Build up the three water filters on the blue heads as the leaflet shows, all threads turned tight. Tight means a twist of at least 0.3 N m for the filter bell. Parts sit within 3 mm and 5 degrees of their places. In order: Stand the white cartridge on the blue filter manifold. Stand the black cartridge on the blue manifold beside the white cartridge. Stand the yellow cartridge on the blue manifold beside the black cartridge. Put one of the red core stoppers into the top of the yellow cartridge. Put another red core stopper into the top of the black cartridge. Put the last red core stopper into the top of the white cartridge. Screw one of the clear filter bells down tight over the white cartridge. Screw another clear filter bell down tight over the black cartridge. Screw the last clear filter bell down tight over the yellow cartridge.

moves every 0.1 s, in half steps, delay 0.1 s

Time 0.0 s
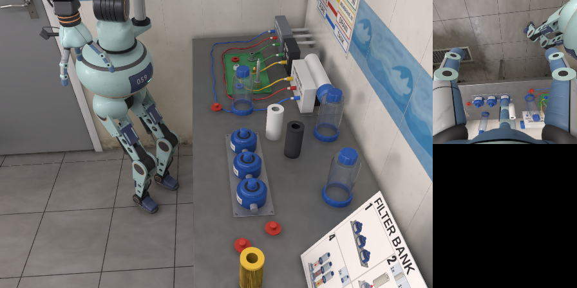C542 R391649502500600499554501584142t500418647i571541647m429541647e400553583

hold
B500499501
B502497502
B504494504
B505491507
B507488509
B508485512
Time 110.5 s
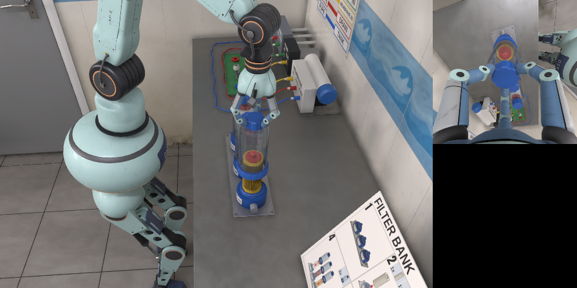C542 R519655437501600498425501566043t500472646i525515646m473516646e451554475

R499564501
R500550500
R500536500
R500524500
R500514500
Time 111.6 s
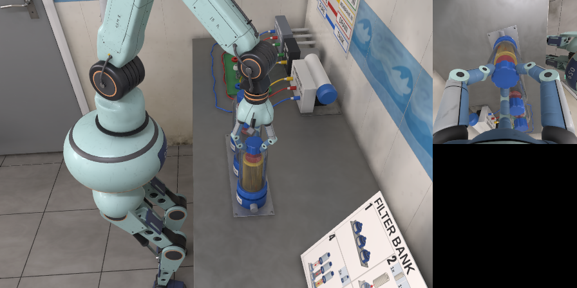C542 R519672437501600499425502566043t500472646i525515646m473515646e458557471

R497500500501548501500
R497500500501576501500
R497500500501598501500
R497500500501606501500
R499500501500608500500
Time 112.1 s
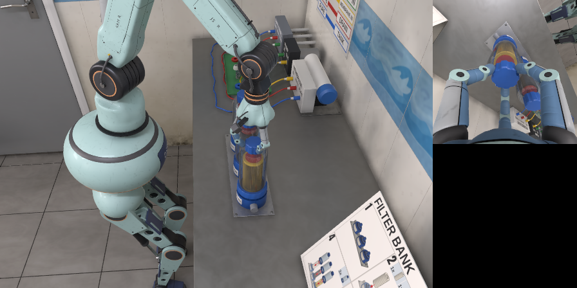C542 R519672437500600500479500598043t500472646i525514646m473516646e458557471

R499500501500608500500
R500500500500608500500
R500500500501606501500
R500500500500606500500
R500500500500606500500
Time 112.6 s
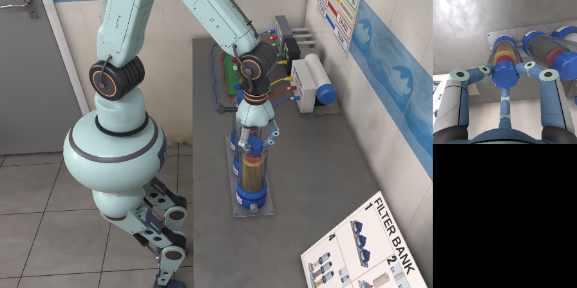C542 R519673437500600500565500576043t500472646i526514646m474516646e458557471

R501500499500608500500
R500500497500608500500
R500500497500608500500
R500500497500608500500i470486485m527482485
R500500497499610501500
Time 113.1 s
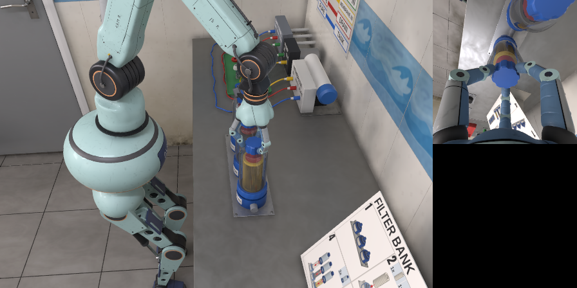C542 R519673437500600500597500476043t500472646i527514646m475517646e458557471

R500500497499608501500
R500502497500606500500i469487484
R499502496500608500500
R499500496500608500500
R499500496499608501500
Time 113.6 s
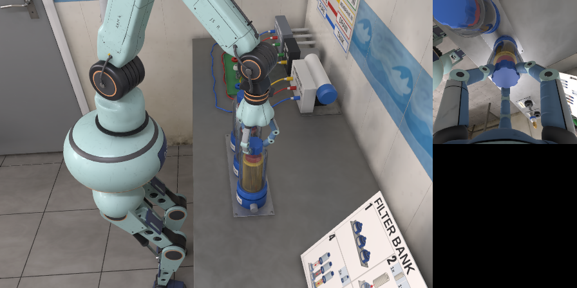C542 R519673438500600500540500408043t500472646i527514646m475516646e458557471

R497502494500608503500
R497502494500608500500
R496502496499608501500
R497500497499608501500i470489485m527483485
R497502497500608503500
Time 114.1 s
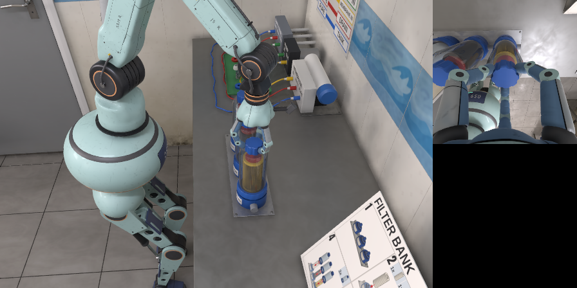C542 R519673437500600500435500424043t500471646i526513646m474515646e459557471

R494502497500606500500
R496500498499608501500
R496502498500608503500
R496502498501600501500
R494500500500564500500
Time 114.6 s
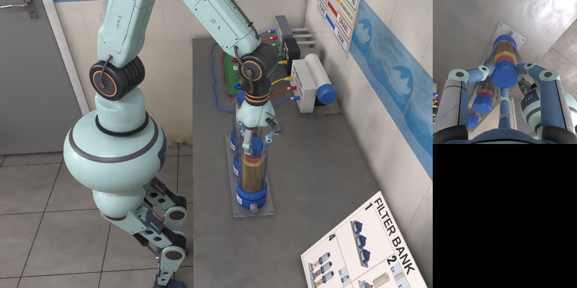C542 R519673437500600500401500514043t500472646i525514645m473515646e459557471

hold
hold
R497500500500500503500i472487485m530485484
hold
hold
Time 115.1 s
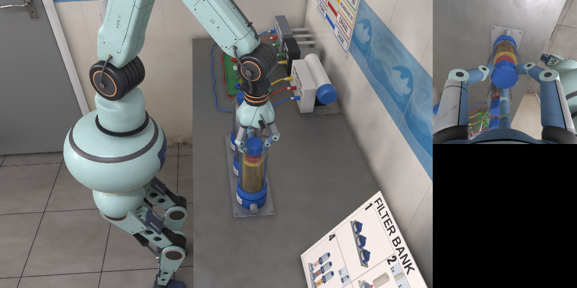C542 R519673437500600500405500533043t500472646i525515645m473514646e459557471

R496502501500498500500t500517493i479489490m523488489
R496502501500496500500t500506498i492496497m508496497
R497500500501492501500t500499500i501501500m499501500
R497500500501482501500t500497500i503502500m498502500
R499500501500448500500t500496500i504503500m497503500
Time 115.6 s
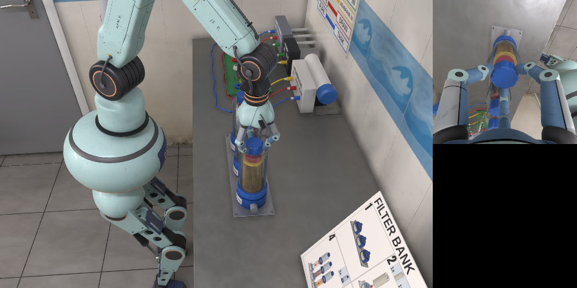C542 R519673437500600500404500529046t500469646i526515646m470514646e459557471

R499500501500414500500
R499500501500400500500i502501500m499501500
R500500500500396500500
R500500500501398499500
R500500500501398499500
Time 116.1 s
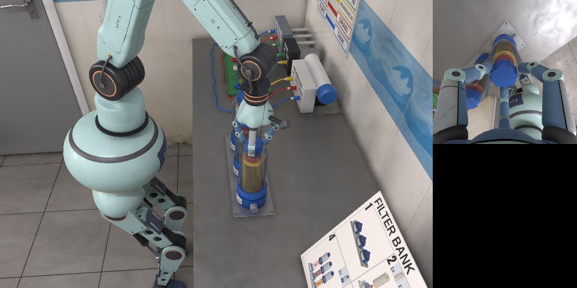C542 R519673437500600500414500449053t500466646i529517646m468517646e459557471

R500500500500396500500t500499500i501500500
R500500500500396500500
R500500500500398500500
R500500500501396499500t500499500i501501501m500501500
R500500500501398499500i502501501
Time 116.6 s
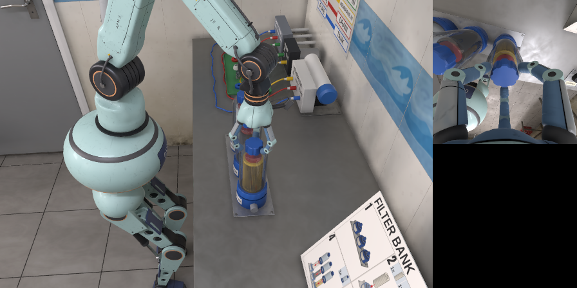C542 R519673437500600500484500401054t500465646i530517646m468517646e459557471

R499500499500398500500
R500500500500396500500
R500500500500398500500
R500500500501396499500
R500500500501398499500
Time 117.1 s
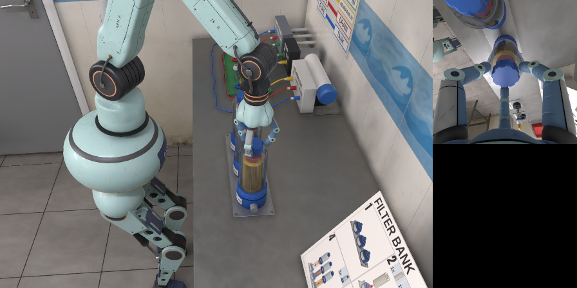C542 R518673437500600500579500438056t500464646i531518647m468518646e458557471

R500500500500396500500
R500500500500404500500
R500500500500440500500
R500500500500480500500
hold
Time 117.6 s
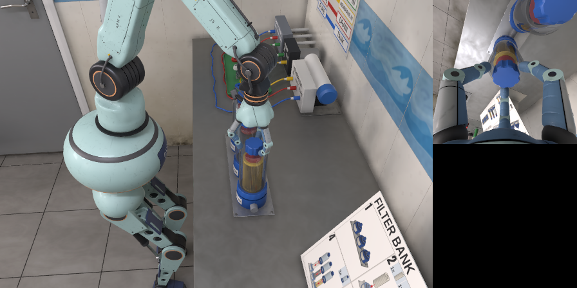C542 R518673437500600500600500509056t500464646i531518647m468518646e458557471

hold
Rt500504500i496497500m504498500
hold
Rt500504500i496497500m504498500
R500500500500502500500t500504500i499500500m504498500
Rt500504500m504498500
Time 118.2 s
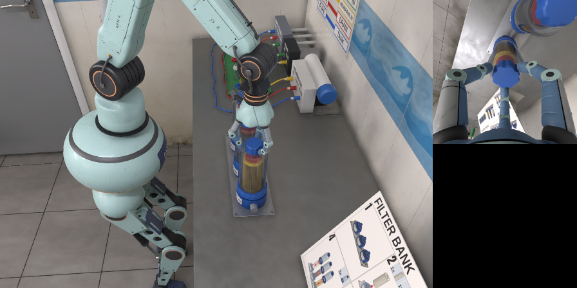C542 R519673437500600500600500509049t500468646i529516647m472516646e458557471

R500500500500506500500t500504500m500501500
R500500500500524500500t500501500i498499499m502499499
R500500500500546500500t500508497i486492495m512492495
R501500499500576500500t500517493i475487489m523485489
R501500499499598501500t500523490i468484484m529482484
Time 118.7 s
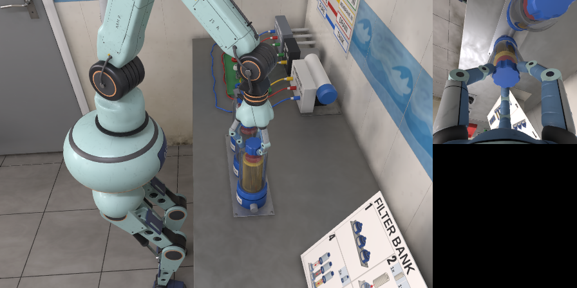C542 R518673437500600500598500482045t500471646i529514646m474515646e458557471

R500500500499608501500i468486484
R500500500500610500500m527484485
R500500497500612500500t500522490
R500500497499610501500
R500500497499612501500
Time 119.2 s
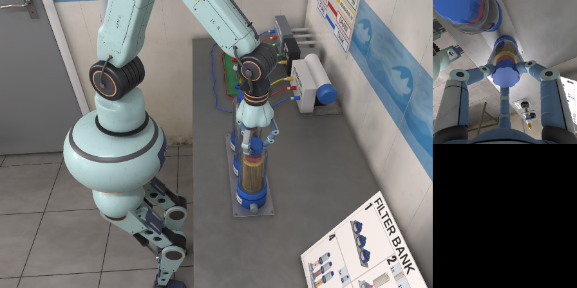C542 R519673438500600500536500407043t500472646i528513646m475514646e459557471

R500500497500612500500
R499500496500612500500i469488485
R499500496499610501500
R499500496499610501500
R497500497499610501500
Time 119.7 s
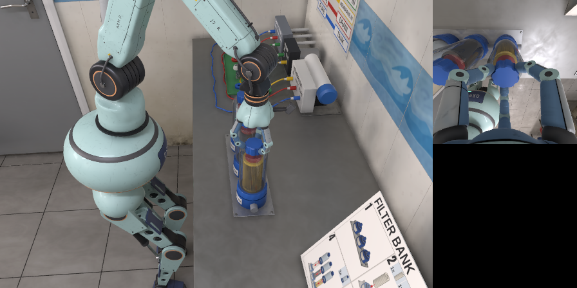C542 R519674438500600500446500416043t500471646i527513646m474513646e459557471

R497500497499610501500
R497500497500610503500
R496500496501612501500
R496500496500604500500
R496500498499564501500
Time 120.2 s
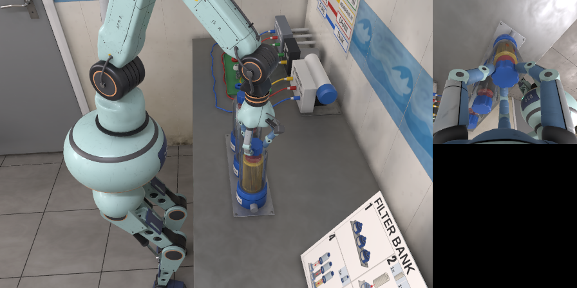C542 R519674437501600501401500514043t500471646i526514646m473512646e459557471

Ri472487486m531487485
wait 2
Rt500512496i485493495m517493494
Rt500499500i499500500m500499500
R497500500500492500500t500498500i502501500m498501500
R497500500500480500500t500496500i503502500m497502500
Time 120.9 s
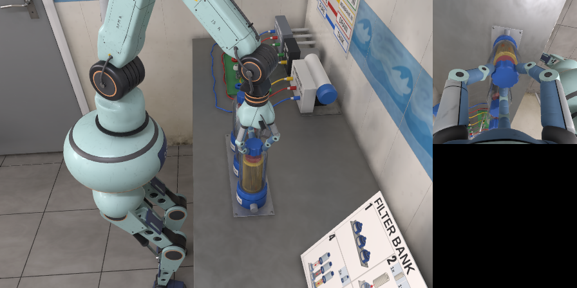C542 R519674437500600500405500532046t500470646i526515647m471512647e459557471

R499500499500446500500t500495500i505503500m497504500
R500500500500410500500t500495500m498505500
R501500501500394500500
R500500500500392500500t500499500m500502500
R500500500500392500500
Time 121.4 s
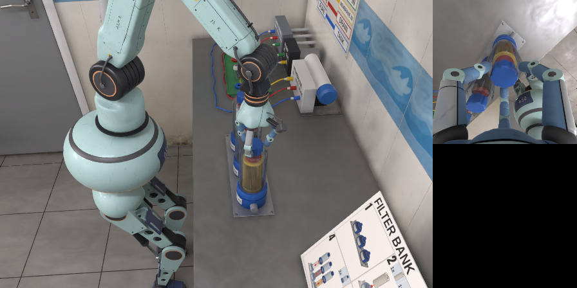C542 R519674437500600500407500464057t500463646i531518647m468518647e459557471

R500500500501390499500
R500500500501390499500
R500500500500392500500
R500500500500390500500
R500500500500390500500
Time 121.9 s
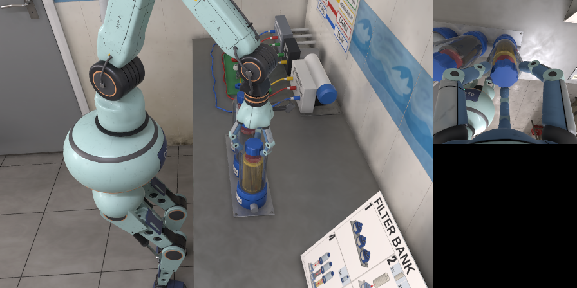C542 R519674437500600500473500404057t500463646i532518647m468518647e459557471

R500500500501392499500
R500500500501392499500
R499500499500392500500
R500500500500392500500
R500500500500390500500
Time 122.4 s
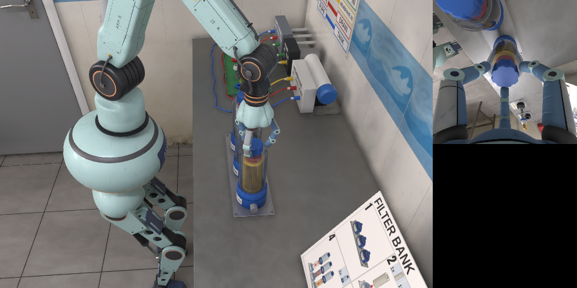C542 R519674437500600500576500435057t500463646i532518647m468518647e459557471

R500500500500392500500
R500500500500392500500
R500500500500400500500
R500500500500436500500
hold
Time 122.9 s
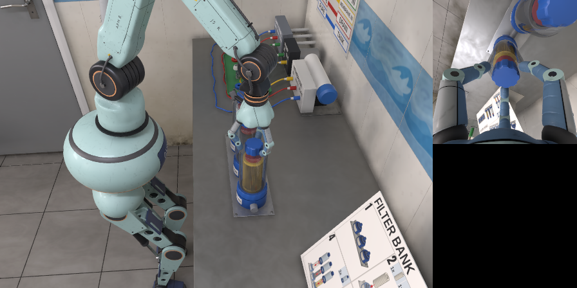C542 R519674437500600499597500525057t500463646i532518647m468518647e459557471

hold
hold
Rt500504500i496498500m505498500
hold
Rt500504500i496498500
R500500500500502500500t500504500i496497500m504497500
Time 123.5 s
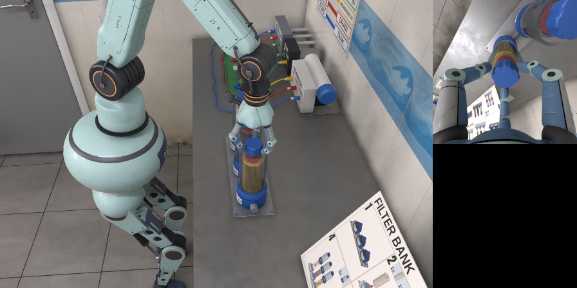C542 R519674437500600499596500528050t500467646i529517647m472516647e459557471

Rt500504500i500499500m504497500
R500500500500506500500t500504500i501500500m501500500
R500500500500524500500t500504499i493497498m506497498
R500502500500546500500t500512495i481490492m517490492
R500502500500570500500t500521491i471484485m527482485
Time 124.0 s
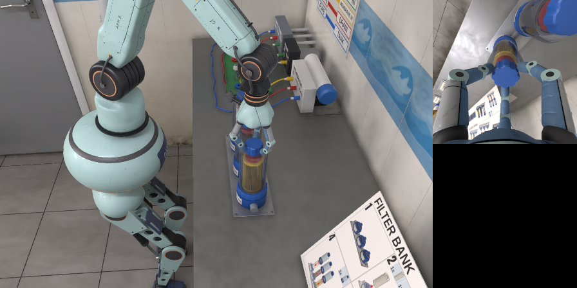C542 R519674437500600499599500515046t500470647i528515647m474517647e459557471

R500500500500590500500t500523490i469484484m529481484
R500500500500598500500m528481484
R500500500500598500500
R501500499500600500500m527481484
R501500499500600500500
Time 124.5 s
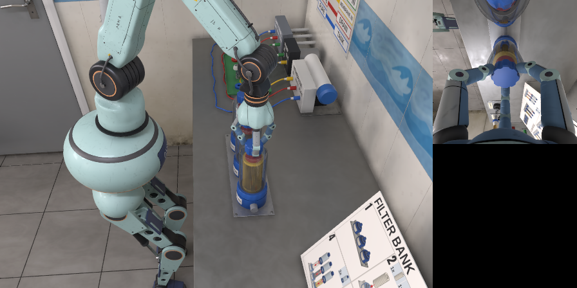C542 R519674437500600500582500443043t500471646i527514646m475516646e459557471

R501500499500600500500
R500500497499600501500
R500498497499598501500
R500498497500598500500i470487485
R500500497500600500500
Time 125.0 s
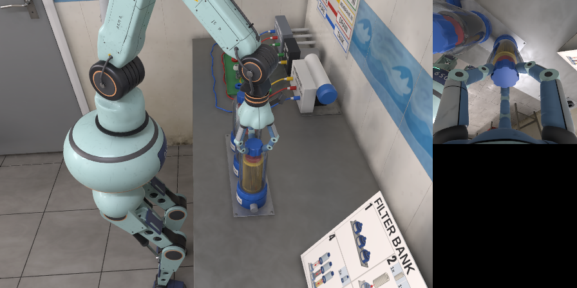C542 R519674437500600500493500400043t500471646i526514646m475515646e459557471

R499500499499600501500
R499498499499600501500
R499498499499600501500
R499500499499600501500
R499498499499596501500
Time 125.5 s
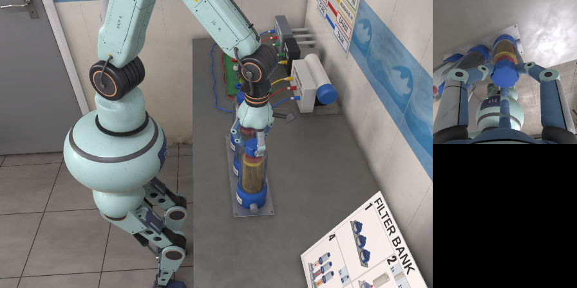C542 R519674437500600500415500447043t500471646i526514646m475515646e459557471

R500498497500586500500
R499498496500570500500t500523490i469489485m525479485
R499498496500554500500i467491485
R499498496499536501500i466493485m523477485
R497498494499520501500i464496485m520474485
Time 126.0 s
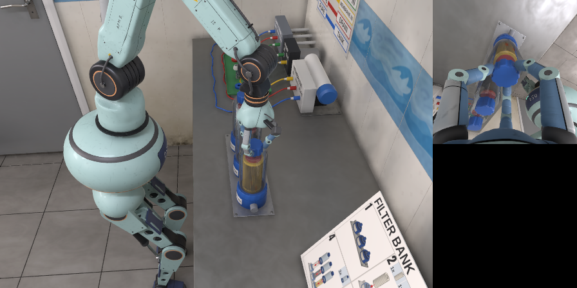C542 R519674438500600500400500508043t500471646i530508646m479519646e459557471

Ri463498484m519472485
Ri462500484m518470485
R497498494
Rt500517493i469498489m517477488
R497496494501502501500t500506498i490499497m506493497
R497494494500498500500t500499500i501500500m499500500
R497484494500496500500t500497500i503502500m497501500
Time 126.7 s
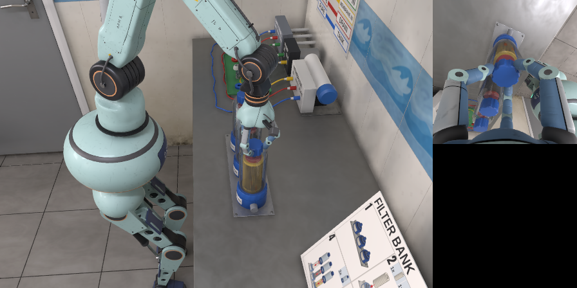C542 R519674438500600500401500510044t500470646i531508646m479520646e459557471

R497470497500494500500t500496500i505503500m497502500
R493448501500492500500t500484500i512512501m483506500
R487434506500494500500t500480500i512514501m479506500
R474436513t500486500i509512500m483504500
R462442518t500495500i504507500m492501500
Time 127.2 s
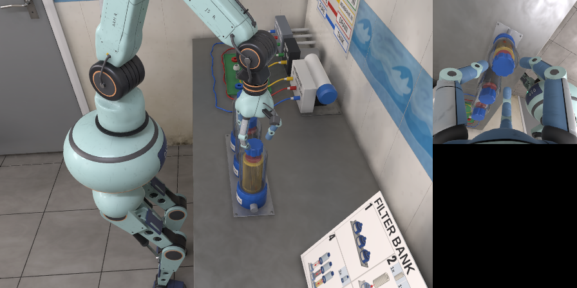C542 R517662438500600500400500504079t500451646i542520647m461526647e450553475

R456448520i501504500m498499500
R456450520
R464456517
R475464512
R488480505
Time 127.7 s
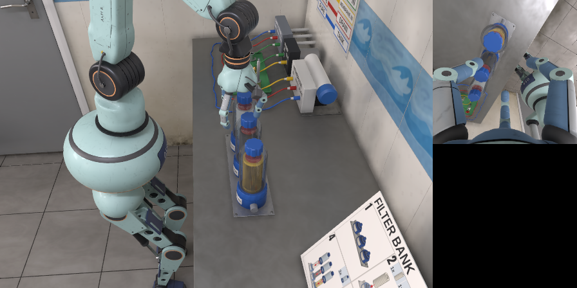C542 R506648443501600500400501504085t500450647i544525647m456526647e436550483

hold
hold
hold
hold
hold
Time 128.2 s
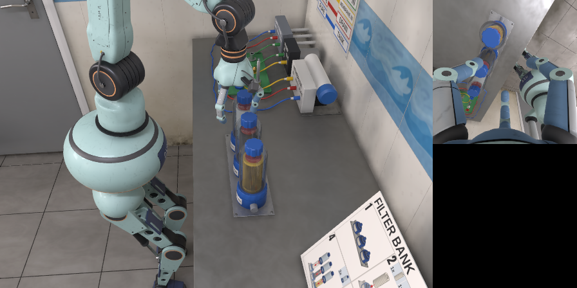C542 R505647444500600500400500504085t500450647i544525647m456526647e435550483

hold
hold
hold
hold
hold
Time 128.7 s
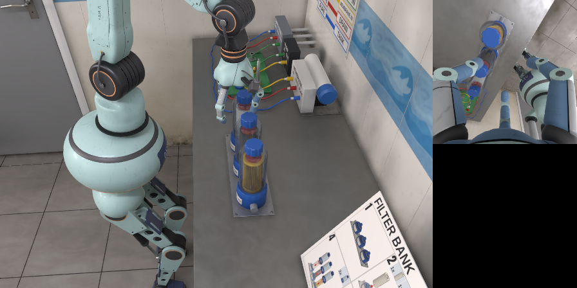C542 R505647444500600500400500504085t500450647i544525647m456526647e435550483

hold
hold
hold
hold
hold
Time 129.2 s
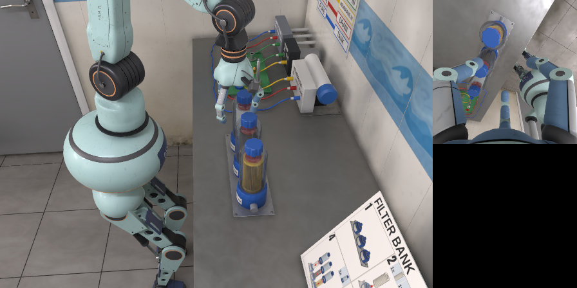C542 R505647444500600500400500504085t500450647i544525647m456526647e435550483

done
